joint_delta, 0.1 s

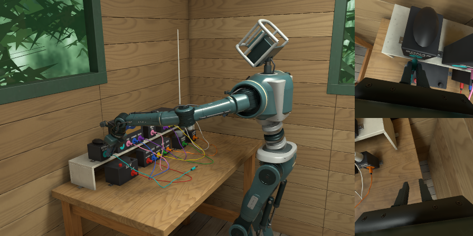R joints 81 88 -97 120 62 -52 42, 440 -397 981, 50 0 -86, 0 -100 0, 27. L joints 75 55 -76 40 93 -57 -18, 622 570 986, 49 0 -87, 1 -100 1, 13. Torso joints 465. Base. Camera -485 1633 1559, 53 -81 -26, -84 -54 -3

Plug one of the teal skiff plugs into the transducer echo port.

R500497500497501500499500 L514445509410503497460488 B500500500
